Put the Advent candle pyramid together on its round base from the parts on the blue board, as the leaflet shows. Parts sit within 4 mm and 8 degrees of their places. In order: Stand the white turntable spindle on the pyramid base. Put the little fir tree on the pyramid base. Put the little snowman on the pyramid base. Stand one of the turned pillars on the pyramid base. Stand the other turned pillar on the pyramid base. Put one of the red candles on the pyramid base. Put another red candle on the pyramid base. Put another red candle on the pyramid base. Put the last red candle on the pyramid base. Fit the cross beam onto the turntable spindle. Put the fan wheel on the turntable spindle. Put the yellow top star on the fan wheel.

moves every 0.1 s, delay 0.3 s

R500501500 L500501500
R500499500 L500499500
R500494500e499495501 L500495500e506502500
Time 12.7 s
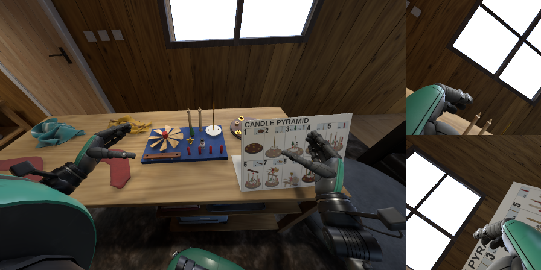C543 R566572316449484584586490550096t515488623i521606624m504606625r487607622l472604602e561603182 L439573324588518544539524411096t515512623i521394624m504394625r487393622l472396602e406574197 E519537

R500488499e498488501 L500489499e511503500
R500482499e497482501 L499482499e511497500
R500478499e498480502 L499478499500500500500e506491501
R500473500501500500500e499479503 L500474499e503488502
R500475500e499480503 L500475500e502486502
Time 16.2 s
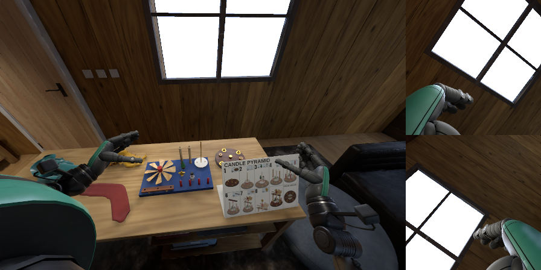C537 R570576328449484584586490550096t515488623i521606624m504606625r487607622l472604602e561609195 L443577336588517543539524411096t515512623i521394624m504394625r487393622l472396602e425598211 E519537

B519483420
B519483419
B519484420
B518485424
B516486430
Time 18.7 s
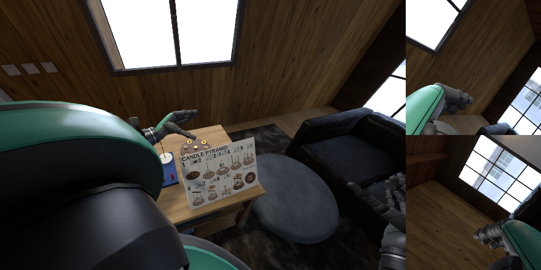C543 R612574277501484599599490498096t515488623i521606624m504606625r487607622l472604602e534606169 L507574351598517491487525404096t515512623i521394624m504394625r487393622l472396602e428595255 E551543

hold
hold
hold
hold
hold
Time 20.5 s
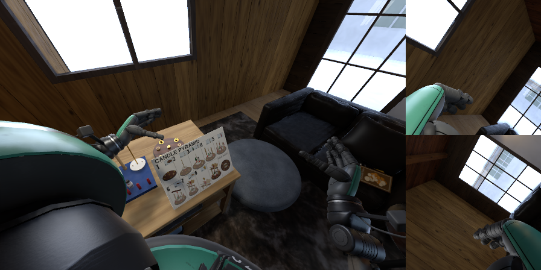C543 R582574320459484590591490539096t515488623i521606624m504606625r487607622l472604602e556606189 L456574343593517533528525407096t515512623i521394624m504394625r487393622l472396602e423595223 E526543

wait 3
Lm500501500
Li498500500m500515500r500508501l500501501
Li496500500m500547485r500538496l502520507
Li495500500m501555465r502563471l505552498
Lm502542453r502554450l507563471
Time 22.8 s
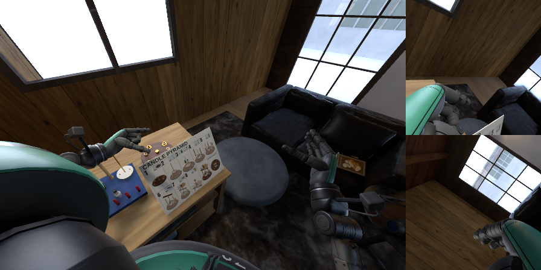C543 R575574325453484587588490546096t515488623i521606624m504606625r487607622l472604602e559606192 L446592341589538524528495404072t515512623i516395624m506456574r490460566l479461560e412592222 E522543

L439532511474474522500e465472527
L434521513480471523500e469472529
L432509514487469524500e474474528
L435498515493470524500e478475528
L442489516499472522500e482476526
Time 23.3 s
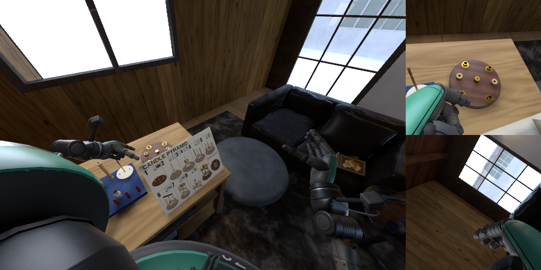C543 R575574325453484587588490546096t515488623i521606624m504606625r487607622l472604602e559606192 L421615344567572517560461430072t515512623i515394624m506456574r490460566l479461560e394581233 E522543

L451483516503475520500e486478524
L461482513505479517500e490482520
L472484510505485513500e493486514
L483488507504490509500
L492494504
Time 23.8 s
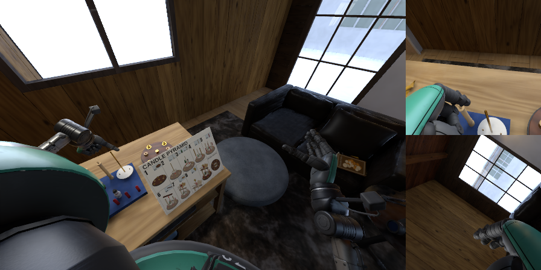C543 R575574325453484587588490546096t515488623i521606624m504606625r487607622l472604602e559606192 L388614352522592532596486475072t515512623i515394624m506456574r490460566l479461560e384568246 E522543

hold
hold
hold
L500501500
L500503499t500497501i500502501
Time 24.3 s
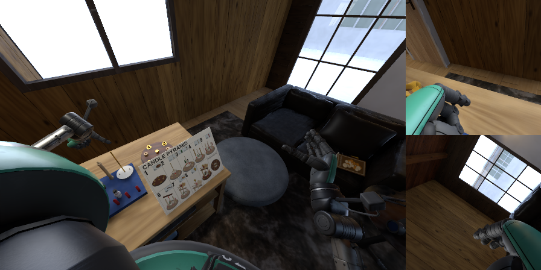C543 R575574325453484587588490546096t515488623i521606624m504606625r487607622l472604602e559606192 L378608356504592539600500490072t515512623i515394624m506456574r490460566l479461560e382565251 E522543

L500514498t500492501i500508501e505510497
L500528497t500489501i500511501e507515495
L500542496t500488501i500512501e506513496
L499553494t500490497i500512492e505510497
L500558495t500490491i500513486e505510500
L500558497t500488484i500512483e506511504
L500555500t501490485i501510489e508513508
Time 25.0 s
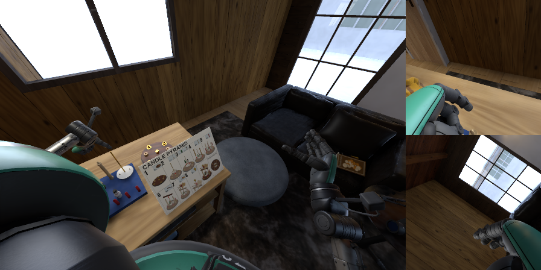C543 R575574325453484587588490546096t515488623i521606624m504606625r487607622l472604602e559606192 L378618355504592539600500490055t515501624i516406625m506456574r490460566l479461560e384569250 E522543

L501548503t501489490i501510496e509514510
L501536505t501488496i501510499e508512511
L501525506i501510500e506509509
L500513504t501491500i501505500
L500505502t501494500i501504500
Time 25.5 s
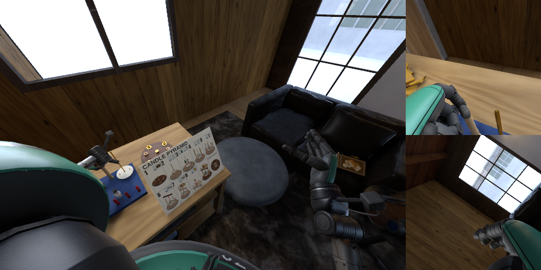C543 R575574325453484587588490546096t515488623i521606624m504606625r487607622l472604602e559606192 L378646354504592539600500490028t516484608i516426608m506456574r490460566l479461560e388576253 E522543

Lt500499500i500501500
Lt499504499i500505499m500500499r500500499l500500499
Lt500503500i500501500m500500501r500499500l501500500
L500501500t500499500m500500501
Lt501494498i501503498m500500499r500500499l500500499
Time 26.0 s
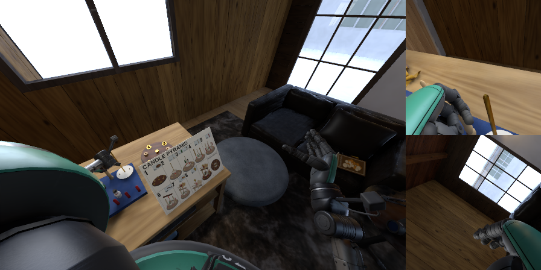C543 R575574325453484587588490546096t515488623i521606624m504606625r487607622l472604602e559606192 L378652356504592539600500490011t517472607i518435608m506456574r490460566l479461560e390579256 E522543

L500502500t500498500i500499500m500500499r500501500l500500501
Lt500498500i500501500r500501500l500501500
Li499498501m500500501r500500501l500500501
hold
hold
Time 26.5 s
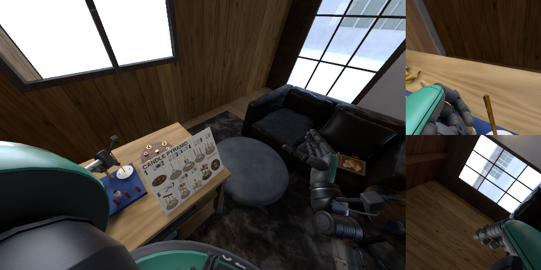C543 R575574325453484587588490546096t515488623i521606624m504606625r487607622l472604602e559606192 L378652356504592539600500490008t517470606i518438607m506457573r490460565l479461559e390579256 E522543

L501510505
L502518509500501501500
L502522511
L501521510
L501519509
L501517507
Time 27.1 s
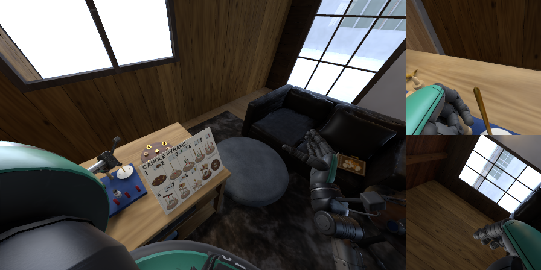C543 R575574325453484587588490546096t515488623i521606624m504606625r487607622l472604602e559606193 L379657358503592539599501490008t517470606i518436608m506457574r490460567l478461560e392581258 E522543

L501517506
L501515506
L501510504
hold
hold
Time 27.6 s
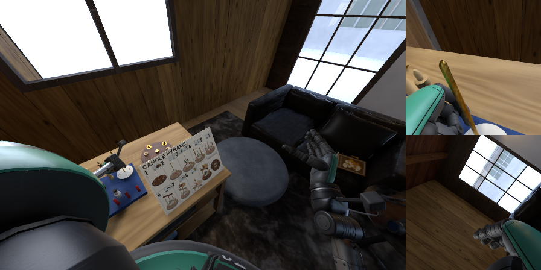C543 R575574325453484587588490546096t515488623i521606624m504606625r487607622l472604602e559606192 L379666362503592539599501490008t517470606i518436608m506457574r490460567l478461560e398586263 E522543

hold
L499500500501499499500t500495500i500505500
L498499500e495494499
hold
Li500505500
Lt500499500i500505500
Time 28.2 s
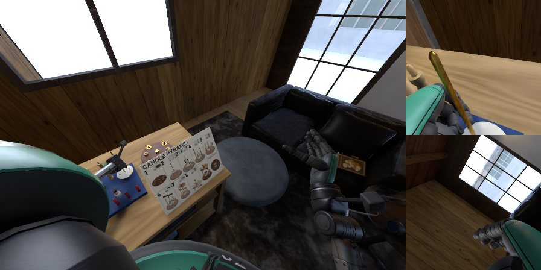C543 R575574325453484587588490546096t515488623i521606624m504606625r487607622l472604602e559606192 L379667363503592539599500490007t517469606i518437608m506457574r490460567l478461560e399588265 E522543

Lt500499500i500505500
Lt500498500i500505500
Lt500499500
Lt501499499i501502499m500500499r500500499l500500499
Lt501497497i501503497m500500497r500500497l501500497
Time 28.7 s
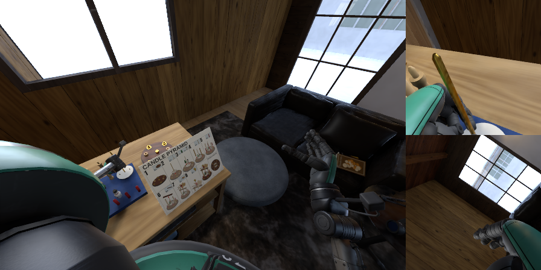C543 R575575325453484587588490546096t515488623i521606624m504606625r487607622l472604602e559606192 L379667363504592540600500490000t517465606i519445608m506457574r490460567l478461560e398587265 E522543

Lt501496497
Lt500495498i500505498m500500497r500500497l501499497
L500499500m500500497r500500497l501500497
L500492500m500500497r500500497l501500498
L501484501t501495498m500500497r500500497l500500498
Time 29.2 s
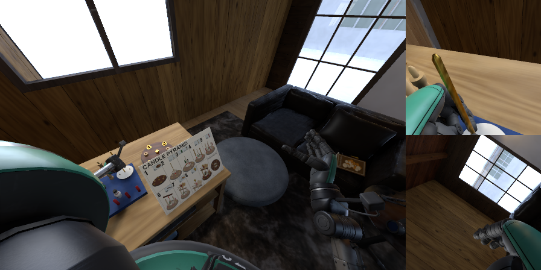C543 R575575325453484587588490546096t515488623i521606624m504606625r487607622l472604602e559606192 L379667363504592540600500490000t518464606i519447608m506457571r490460564l479461557e399587265 E522543

L504477505500502500500i501504497m500500497r500500497l500500498
L509474510500504500500
L519476521500506500500m500500497r500499497l500499498
L529482532500508500500e502497520
L535487539500509500500e509501528
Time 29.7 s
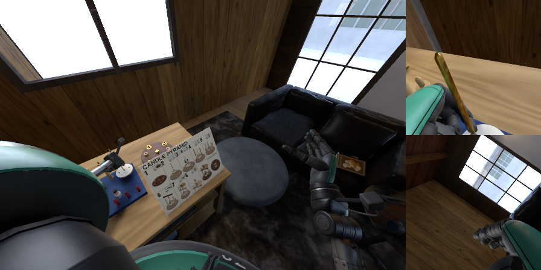C543 R575574325453484587588490546096t515488623i521606624m504606625r487607622l472604602e559606192 L380661363504592540599500490000t517464606i519447609m507456567r490460560l479460554e396585263 E522543

L537491540500509500500m500499498r500499499l500499499e514504529
L538493539500509500500
L538496539500509500500
L537498539500509500500r499499499
L537500539500509500500
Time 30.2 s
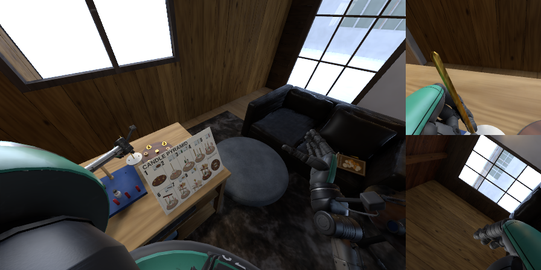C543 R575574325453484587588490546096t515488623i521606624m504606625r487607622l472604602e559606192 L394652379509592539597500476000t517464606i519447608m507456564r490459557l478459552e399585273 E522543

L534505535500509500500
L529510530501508500500
L518514519501505500500
L509515509500503500500
L502511502
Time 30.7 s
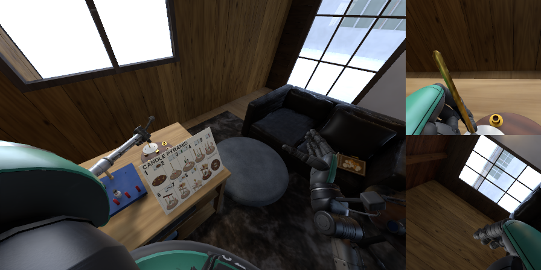C543 R575574325453484587588490546096t515488623i521606624m504606625r487607622l472604602e558606192 L414651400515592536591500459000t517464606i519447608m507455563r490458556l478459551e417588292 E522543

hold
L499501500501500500500
hold
L500501500
L500502500
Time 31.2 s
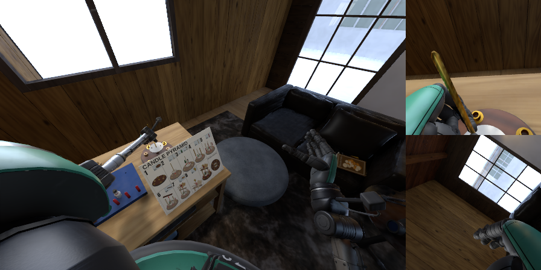C543 R575574325453484587588490546096t515488623i521606624m504606625r487607622l472604602e559606192 L418656404517592535590500456000t517464606i519447608m507455563r490458556l478459551e421588295 E522543

L499505500501500503500
L499508500501500505500
L499507500501500504500
hold
hold
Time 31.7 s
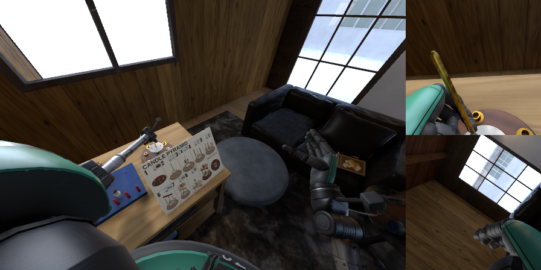C543 R575574325453484587588490546096t515488623i521606624m504606625r487607622l472604602e559606192 L417657404515592536590503456000t517464606i519447608m507455563r490458556l478459551e422588295 E522543

hold
L500502500
L500504500
L500504500
L500504500
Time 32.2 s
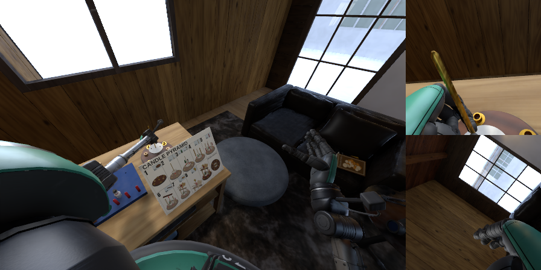C543 R575574325453484587588490546096t515488623i521606624m504606625r487607622l472604602e559606192 L417658404512592537590506456000t517464606i519447608m507455563r490458556l478459551e423589295 E522543

hold
L500502500
L500503500
L500506500
L500507501
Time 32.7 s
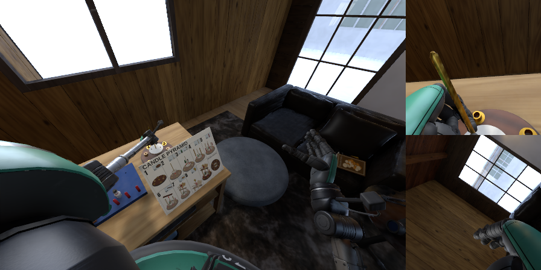C543 R575574325453484587588490546096t515488623i521606624m504606625r487607622l472604602e559606192 L417659404512592537590506456000t517464606i519447608m507455563r490458556l478459551e423589295 E522543

L500507501
L501506500
L501506500
L500505500
L500503501500500501500
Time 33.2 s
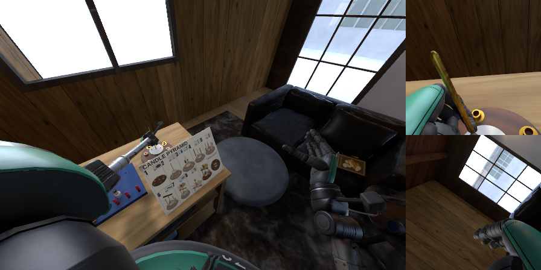C543 R575574325453484587588490546096t515488623i521606624m504606625r487607622l472604602e559606192 L417661404512592537590506456000t517464606i519447608m507455563r490458556l478459551e425589296 E522543

hold
hold
hold
Lt500498499i500503498
Lt500500501i500501500
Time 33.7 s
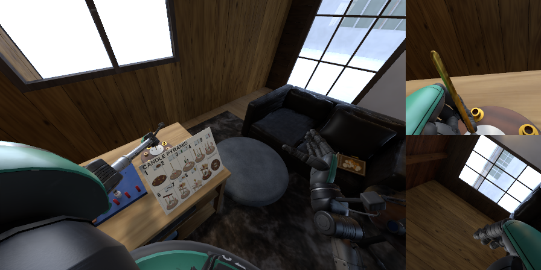C543 R575574325453484587588490546096t515488623i521606624m504606625r487607622l472604602e559606192 L417663404512592537590506456000t517464606i519447608m507455563r490458556l478459551e426589297 E522543

Lt500501500i500499500
Lt500502500i500498500
Lt500503500i500497500
Lt500503501i500497500
Lt500506500i499492500m500501504r500501504l500501502
Lt500504500m500501507l501503503
Lt500502499m500502507r500501507l501502505
Lm500500506
L499496498t500499500m500500505r500500504
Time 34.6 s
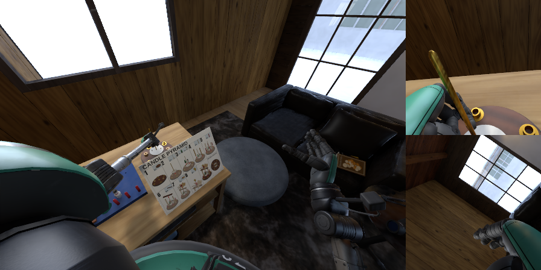C543 R575574325453484587588490546096t515488623i521606624m504606625r487607622l472604602e559606192 L417663404512592537590506456004t517468607i519442608m507456564r490458557l478459552e426589297 E522543

L496486495l500500502
L494475491r500500502e470496485
L494467489l500500502
L495465489
L496467491r500500501
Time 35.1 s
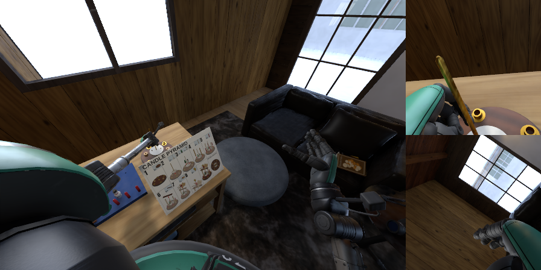C543 R575574325453484587588490546096t515488623i521606624m504606625r487607622l472604602e558606192 L416660403511592537590507456008t517470606i518437608m507457574r490459564l479461557e423589294 E522543

L497476495
L498489498
hold
hold
L500501501
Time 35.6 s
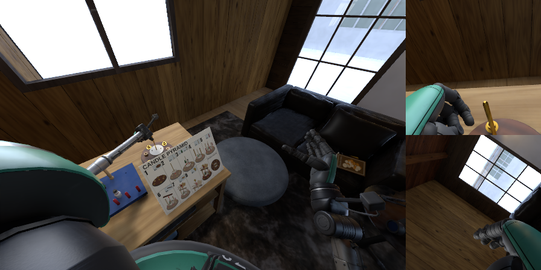C543 R575574325453484587588490546096t515488623i521606624m504606625r487607622l472604602e559606192 L414644398511592537590507456008t517469606i518437608m507457574r490460566l478461559e410586288 E522543

Lt500501501i499498502
Lt501507509i498490510
Lt501519517i497475517
Lt499533516i498466513
Lt499532508i500473505
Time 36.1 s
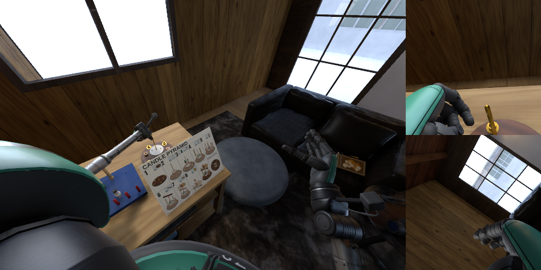C543 R575574325453484587588490546096t515488623i521606624m504606625r487607622l472604602e559606192 L414643398512592537589506456009t517470607i517435610m507457574r490460566l478461559e410586288 E522543

Lt498523500i501484499
Lt498512498i501493498
hold
hold
hold
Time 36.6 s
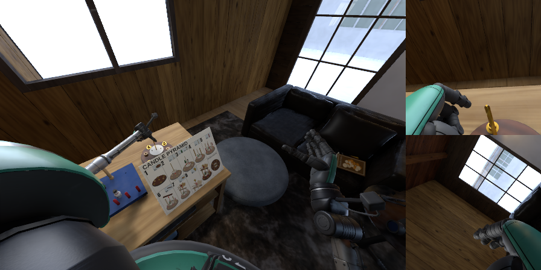C543 R575574325453484587588490546096t515488623i521606624m504606625r487607622l472604602e559606192 L414643398512592537589506456067t517508624i515396624m507457574r490460566l478461559e410586288 E522543

hold
L497497495500496499500t500495501i499505500
L493493489499491499500t500489501i499510500
L485493479499486499500t500488501i500509500
L478496470499483499500t500487500
L473500462499481499500t500487500i500506499e481497480
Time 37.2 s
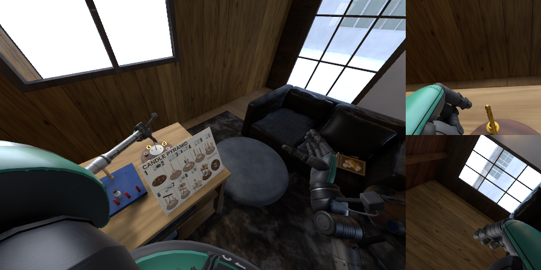C543 R575574325453484587588490546096t515488623i521606624m504606625r487607622l472604602e559606192 L414643397511592537590506458067t515511623i515401626m507457574r490460566l478461559e409586287 E522543

L471502459499481499500t500487500i500510500e481496478
L469505458499481499500t500487500i500511500e483497476
L468507457499480499500t500489500i500511500e486498475
L467509456499480499500t500490500i500511500e488498475
L467511456499480499500t500499500i500504500e490499475
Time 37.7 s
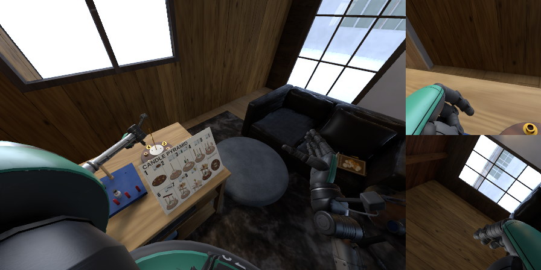C543 R575574325453484587588490546096t515488623i521606624m504606625r487607622l472604602e559606192 L401640379501592538599503489037t515489624i515417626m507457574r490460566l478461559e401585276 E522543

L467513457499481499500t500492499i501510498m500500498r500500498l501500499e493500476
L467515457499481499500t500499500i500502500m500499500r500501500l500500501e495501477
L467516458499480500500t500497499i500505499r500501500e497502478
L467519460499480500500t501491498i501510498m500500499r500500498l500500499e500503481
L467522463498480499500t500500501i500498500m500500501r500499500l501500500e502504485
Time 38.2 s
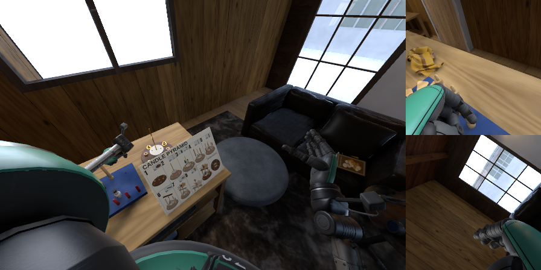C543 R575574325453484587588490546096t515488623i521606624m504606625r487607622l472604602e559606192 L386645359492593536598501520022t515480624i515428625m507457574r490460566l479461559e397585265 E522543

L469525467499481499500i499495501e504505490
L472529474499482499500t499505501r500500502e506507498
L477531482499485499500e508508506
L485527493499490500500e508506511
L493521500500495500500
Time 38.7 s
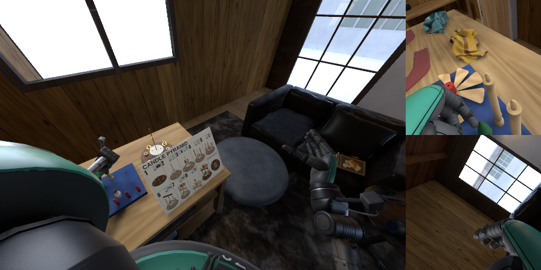C543 R575574325453484587588490546096t515488623i521606624m504606625r487607622l472604602e559606192 L369654339482594530585500552016t515475624i516432625m507456574r490460565l479461559e398588256 E522543

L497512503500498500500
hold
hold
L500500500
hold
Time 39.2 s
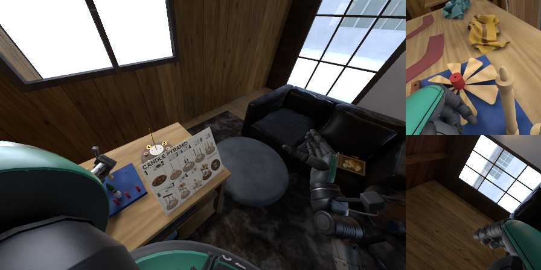C543 R575574325453484587588490546096t515488623i521606624m504606625r487607622l472604602e559606192 L361666334478594526576499565019t515477624i515429625m507456574r490460566l479461559e402591260 E522543

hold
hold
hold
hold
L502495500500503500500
